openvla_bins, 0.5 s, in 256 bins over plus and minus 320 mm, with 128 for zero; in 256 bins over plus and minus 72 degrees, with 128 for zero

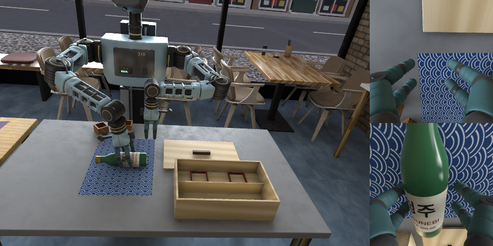R -238 143 1050, 12 85 51, -6 -51 86, 69, tips 19 -43 131, 19 42 131, -19 43 131, -19 -43 131. L -158 44 1183, -9 86 50, 6 50 -86, 49, tips 19 33 131, 19 -33 131, -19 -33 131, -19 33 131. Base. Camera 704, 8 -86 -50

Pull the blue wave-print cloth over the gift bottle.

129 108 117 128 128 128 146 128 128 128 128 126 128 128 126 128 128 130 128 116 133 125 128 128 128 115 128 128 128 128 128 128 128 128 128 128 128 128 128 128 128
